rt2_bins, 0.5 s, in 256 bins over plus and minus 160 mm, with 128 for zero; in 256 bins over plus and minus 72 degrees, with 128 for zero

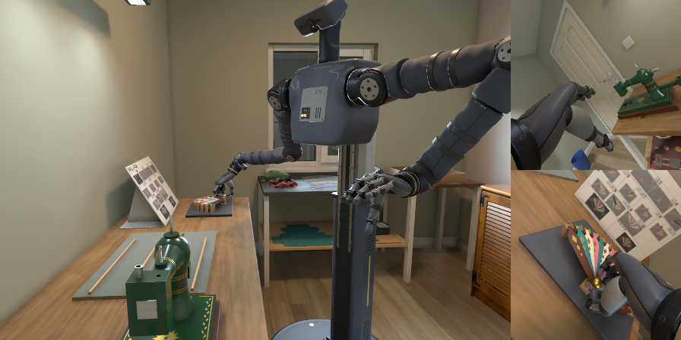R 123 -655 52, -1 -1 -100, 98 -20 -1, 15, tips 17 26 106, 17 68 108, 7 43 74, -10 40 66, -21 39 60. L 337 379 252, 72 0 -70, -70 0 -72, 96, tips 15 12 123, 21 -106 124, 4 -106 125, -13 -107 122, -28 -104 102. Base. Camera 900 829 459, -54 -83 -16, -83 55 -1

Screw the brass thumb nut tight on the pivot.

0 130 130 128 128 127 227 214 128 128 128 128 128 128 128 128 128 128 128 128 128 128 128 128 128 128 128 128 128 0 128 128 128 128 128 128 128 128 128 128 128 128 128 128 128 128 128 128
